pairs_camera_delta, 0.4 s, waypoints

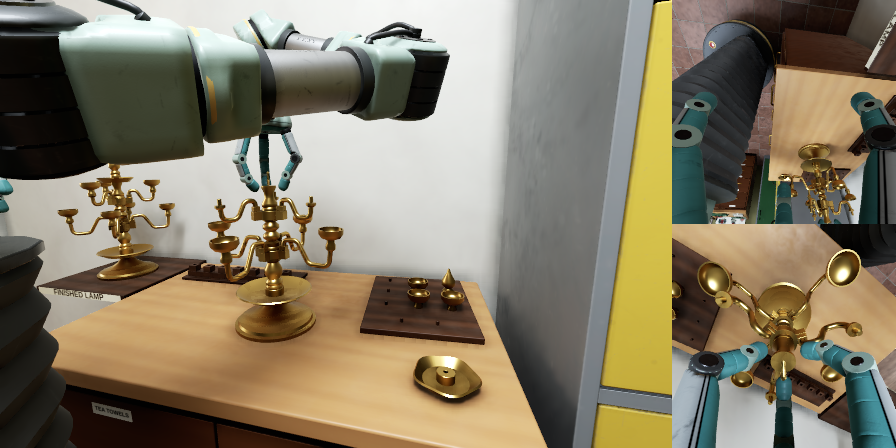R -124 -75 582, 1 98 18, -98 -2 21, 40, tips 0 -28 147, 24 14 146, -25 14 146. L -595 -33 514, 32 94 12, -33 -1 94, 142, tips 0 82 147, 71 -41 147, -71 -41 147. Base. Camera 1198, -2 -98 -18

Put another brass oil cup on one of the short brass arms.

R: position x=-1 y=-44 z=-8 rotation rx=+0.0 ry=+0.3 rz=+0.1 grip=+1 thumb thumb_x=+0 thumb_y=+0 thumb_z=+0 index index_x=+0 index_y=+0 index_z=+0 middle middle_x=+0 middle_y=+0 middle_z=+0 | L: position x=+0 y=+0 z=+0 | base forward=+0 left=+0 turn_left=+0.0
